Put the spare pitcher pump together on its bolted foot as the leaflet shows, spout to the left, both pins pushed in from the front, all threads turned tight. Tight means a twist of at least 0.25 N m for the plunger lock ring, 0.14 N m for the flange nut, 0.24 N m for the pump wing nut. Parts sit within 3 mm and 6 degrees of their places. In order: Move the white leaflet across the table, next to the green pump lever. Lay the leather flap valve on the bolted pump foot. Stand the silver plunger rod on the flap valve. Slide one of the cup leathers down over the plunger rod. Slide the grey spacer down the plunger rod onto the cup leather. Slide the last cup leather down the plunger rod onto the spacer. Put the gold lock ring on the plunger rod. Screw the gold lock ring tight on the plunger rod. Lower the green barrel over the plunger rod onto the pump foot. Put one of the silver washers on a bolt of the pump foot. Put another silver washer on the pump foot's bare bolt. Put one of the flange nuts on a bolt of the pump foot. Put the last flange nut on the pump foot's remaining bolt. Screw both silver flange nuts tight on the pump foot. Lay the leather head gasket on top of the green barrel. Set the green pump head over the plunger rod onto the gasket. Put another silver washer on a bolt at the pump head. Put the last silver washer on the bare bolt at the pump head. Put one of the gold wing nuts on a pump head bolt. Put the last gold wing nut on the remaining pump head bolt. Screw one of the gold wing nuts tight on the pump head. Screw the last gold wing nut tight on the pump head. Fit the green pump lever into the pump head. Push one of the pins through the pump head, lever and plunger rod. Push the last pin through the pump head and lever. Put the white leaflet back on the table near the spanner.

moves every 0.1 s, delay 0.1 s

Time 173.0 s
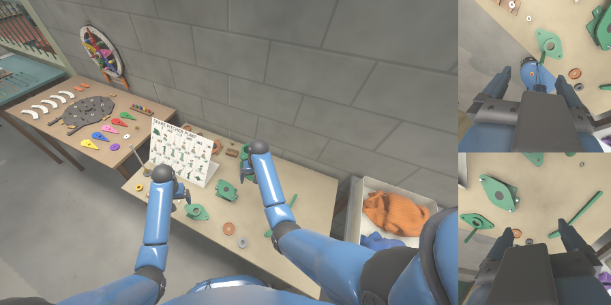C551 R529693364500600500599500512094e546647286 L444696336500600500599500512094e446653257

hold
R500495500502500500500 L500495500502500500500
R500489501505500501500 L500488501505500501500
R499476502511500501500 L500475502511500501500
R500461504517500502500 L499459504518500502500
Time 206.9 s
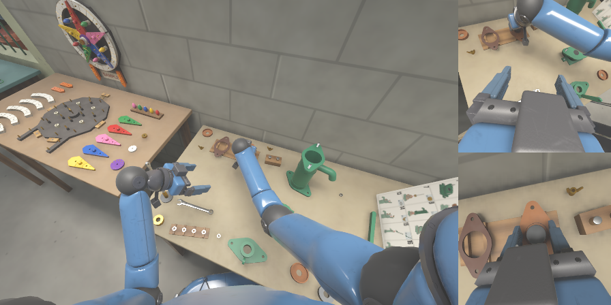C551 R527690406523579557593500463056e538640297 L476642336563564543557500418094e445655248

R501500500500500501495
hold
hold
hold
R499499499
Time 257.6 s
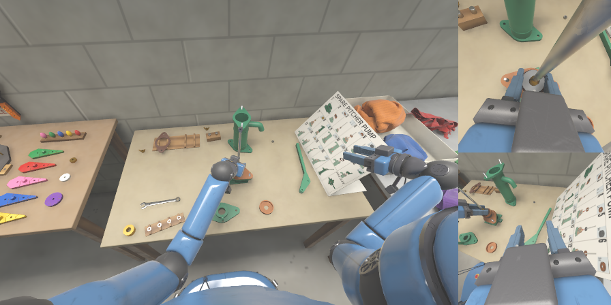C551 R610631357455550574585499553048e585647273 L512675374528570565592500460044e461649266

hold
L500499500500500500514
hold
hold
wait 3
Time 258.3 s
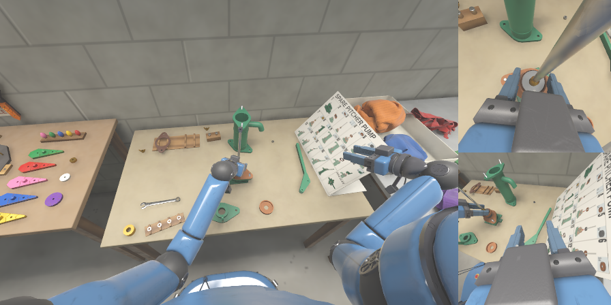C551 R610631357455550574585499553048e585647273 L512674374528570565592500460058e461649266

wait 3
L500500499
L500501499
hold
hold
L497496495
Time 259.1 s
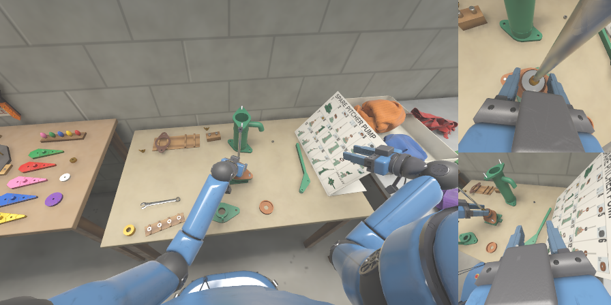C551 R610631357455550574585499553048e585647273 L512675374528570565592500460058e461649266

L495492489
L492491482
L491492478
L494494475500503501500
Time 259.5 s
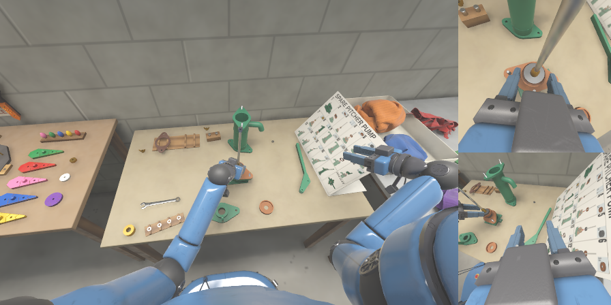C551 R610631357455550574585499553048e585647273 L509671367528570565592500460058e458652260

L501496474499508501500
L516503476499516501500
L530509478499524502512
L533510476498528501500
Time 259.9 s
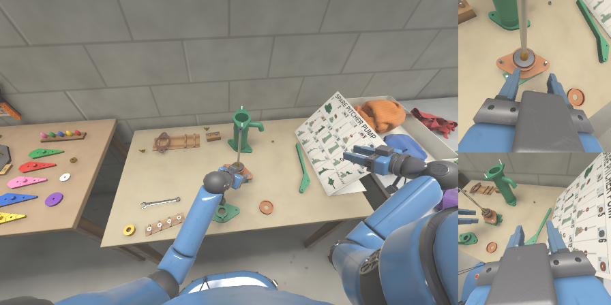C551 R610631357455550574585499553048e585647273 L514672357538572558583501444058e456653255

L531509472498530500520
L531512471499530499500
L531515472500530498500
L528513471500529498500
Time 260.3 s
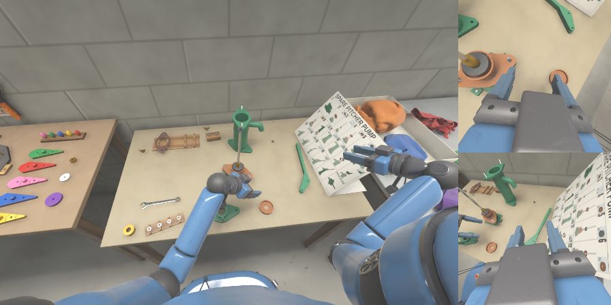C551 R610631357455550574585499553048e585647273 L530678343562572531545500411078e457653256

L524508471500526498500
L520508475501522499500
L516510480501517499500
L511510488500509499500
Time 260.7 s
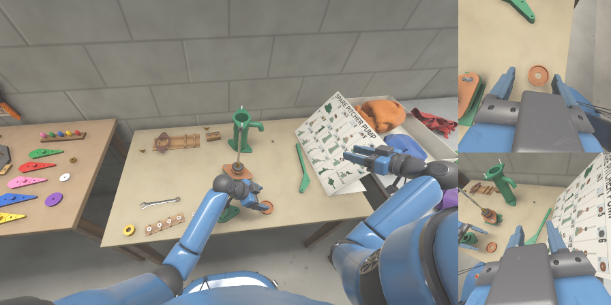C551 R610631357455550574585499553048e585647273 L538682333570571511515501401078e458652258

L506508496500503500500
L502504500
L500501500
hold
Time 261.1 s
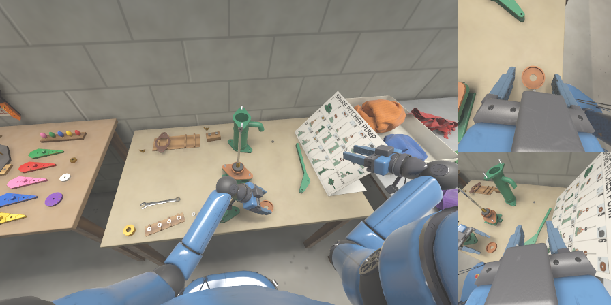C551 R610631357455550574585499553048e585647273 L541684331570571507510501400078e459652258

hold
L500500500
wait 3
L503506500
L506512500499501500500
L507516500
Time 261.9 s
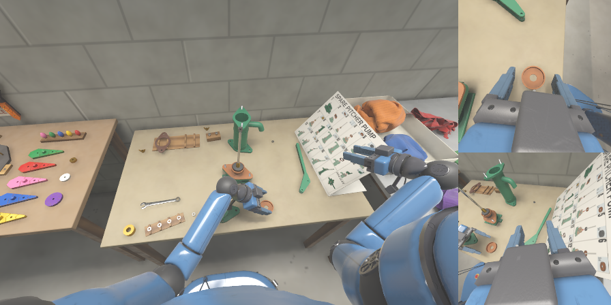C551 R610631357455550574585499553048e585647273 L542686331570571507510500400078e460652259

L507517500
L506514500
L504509500
L502504500
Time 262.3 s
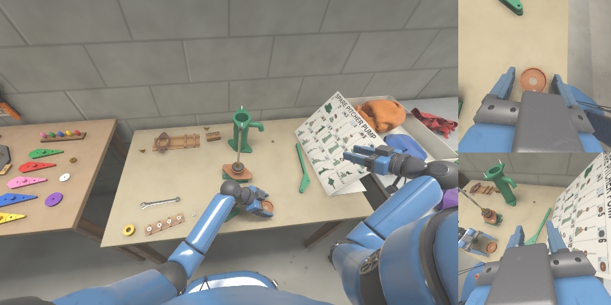C551 R610631357455550574585499553048e585647273 L544693331570571506509500400078e461651260

hold
hold
L500500500500500500494
hold
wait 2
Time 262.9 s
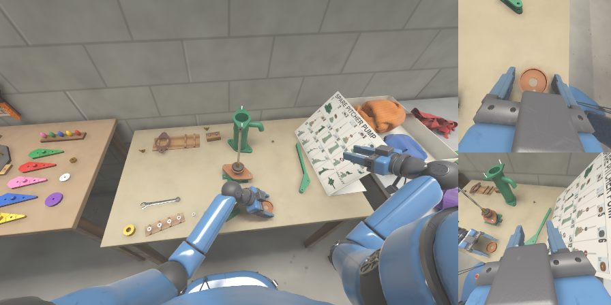C551 R610631357455550574585499553048e585647273 L545694332570571506509500400076e461651260

L499500500500500500494
hold
L500499499500500500494
hold
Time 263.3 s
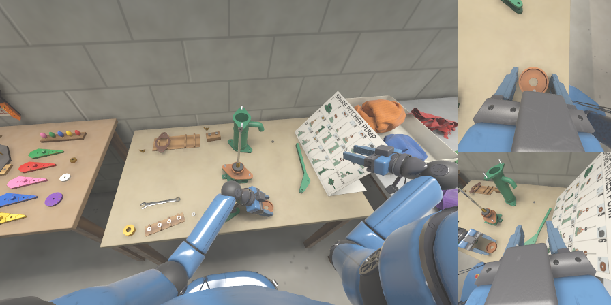C551 R610631357455550574585499553048e585647273 L545694332570571506509500400066e461651260

L500500500500500500494
hold
hold
hold
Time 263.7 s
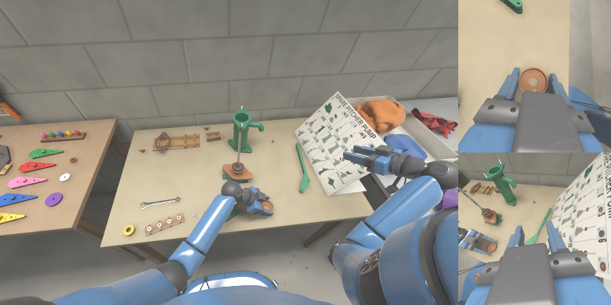C551 R610631357455550574585499553048e585647273 L545694331570571506509500400061e461651260

L500496500
L500492500
L500485500
L498476501500499499500
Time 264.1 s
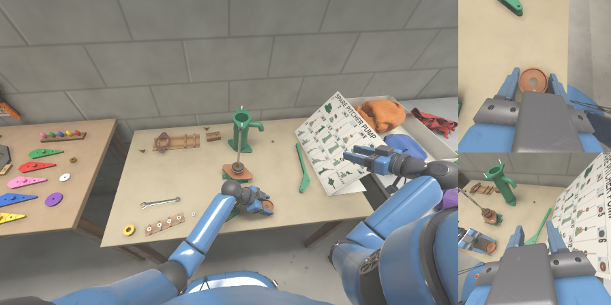C551 R610631357455550574585499553048e585647273 L545690332570571506509500400061e461651260

L490467505500497499500
L480461510500496499500
L470458512500494499500
L463457512500493500500
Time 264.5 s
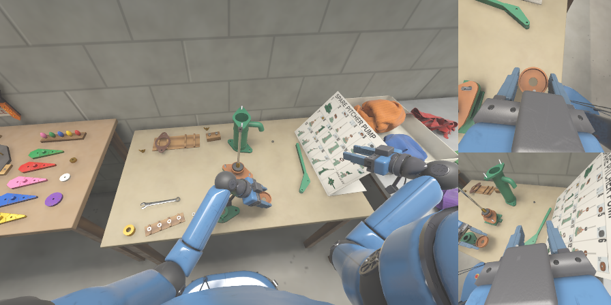C551 R610631357455550574585499553048e585647273 L538676335571570510514500401061e460651260

L459457512500491500500
L459457512500490500500
L461457512500489501500
L463455514500487501500
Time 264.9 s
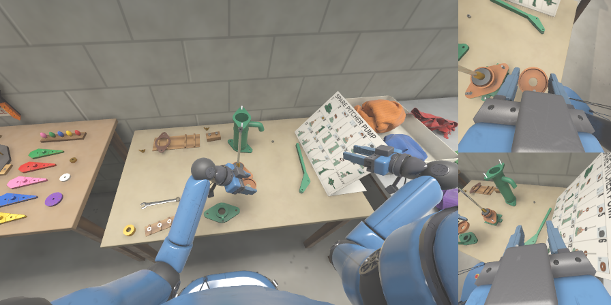C551 R610631357455550574585499553048e585647273 L520656340569570521528500404061e456652260

L466453518499485500500
L470451522500484500500
L474450526500482500500
L478449529501480499500
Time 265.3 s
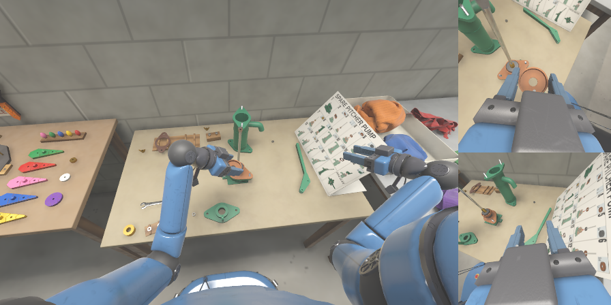C551 R610631357455550574585499553048e585647273 L504633350561570538553500415061e455648272

L485449534502478498500
L493451537502478497500
L506457537501477498500
L516465535500477499500
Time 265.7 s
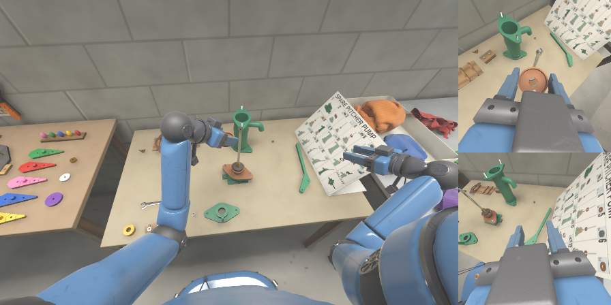C551 R610631357455550574585499553048e585647273 L500613364549567556576499435061e459641284

L524477527499481501500
L526490517498485502500
L519500508498490502500
L509506502498495502500
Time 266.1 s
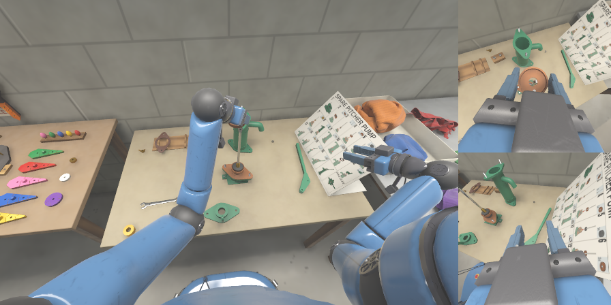C551 R610631357455550574585500553048e584647273 L510606374530570565591499459061e473630294

L503505500
hold
L500501500
hold
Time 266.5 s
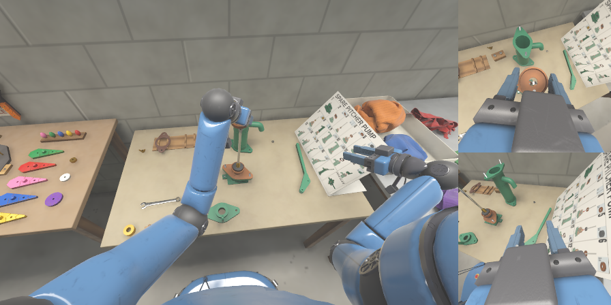C551 R610631357455550574585499553048e585647273 L512607374528571565592500460061e474629294

hold
hold
hold
L501502499
L502506499
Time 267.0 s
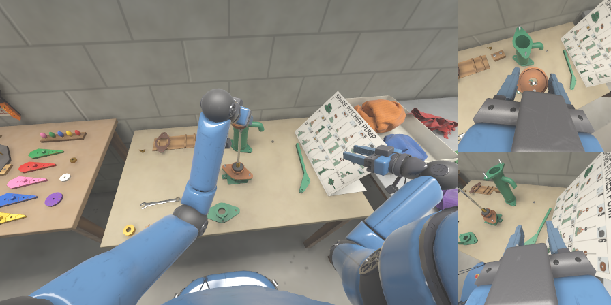C551 R610631357455550574585499553048e585647273 L512607374528571565592500460061e474630294

L502509499
L501510499
L501512499
L500514500
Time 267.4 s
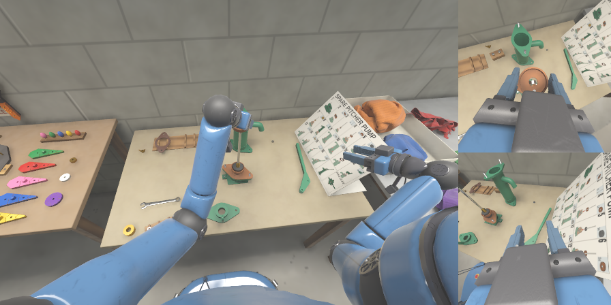C551 R610631357455550574585499553048e585647273 L512612374528571564592500460061e473632291

L500515500
L500516500
L500520499
L500525499
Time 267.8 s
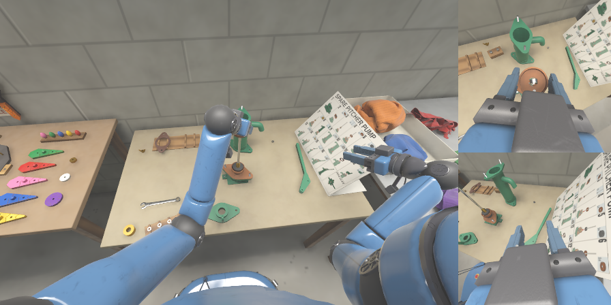C551 R610631357455550574585499553048e585647273 L513619374528571564592500460061e472635288

L500535500
L500544500
L499549500
L499550499
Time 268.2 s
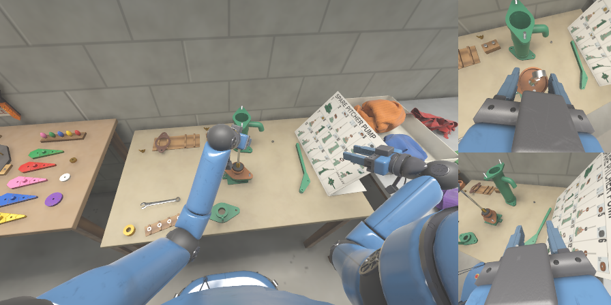C551 R610631357455550574585499553048e585647273 L513636374528571564592500460061e468641280

L500549499
L500546499
L500538499
L500528500
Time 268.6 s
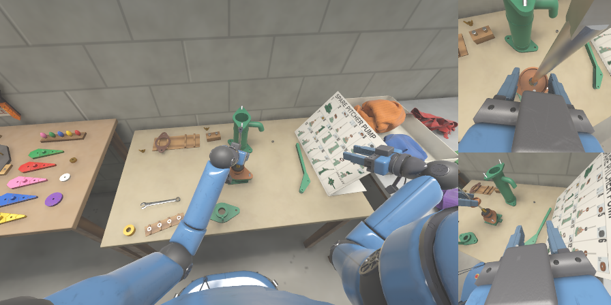C551 R610631357455550574585499553048e585647273 L513659374528571565592500460061e463648270

L500520500
L499515499
L499513499
L499512499
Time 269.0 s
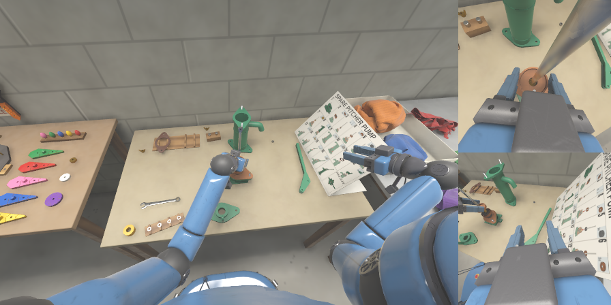C551 R610631357455550574585499553048e585647273 L512667374529571565592500460061e462649267

L499512499
L499512500
L499509500
L500506500
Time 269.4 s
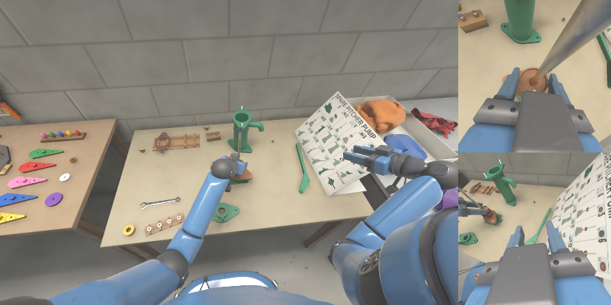C551 R610631357455550574585499553048e585647273 L512671374529571565592500460061e461649266

hold
hold
hold
L500500500500500500511
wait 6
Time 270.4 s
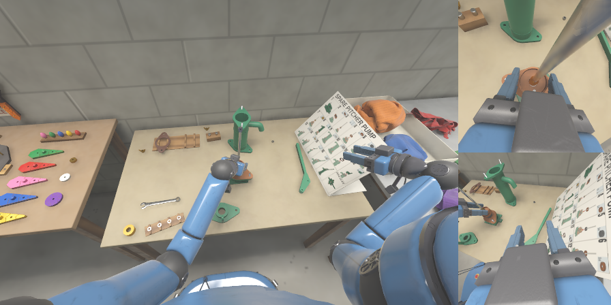C551 R610631357455550574585499553048e585647273 L512673374528571565592500460061e461649266

hold
hold
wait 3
L497495493
L494491487
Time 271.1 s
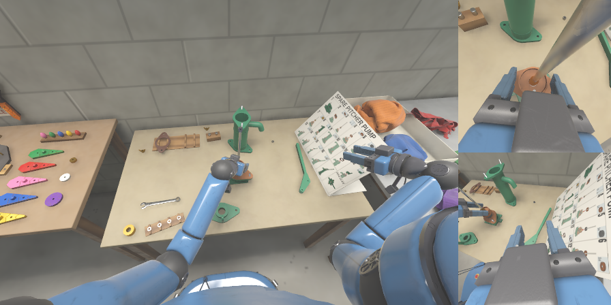C551 R610631357455550574585499553048e585647273 L512673374528571565592500460072e461649266

L492491481
L488492476
L481495475500496500500
L471499476499490500500
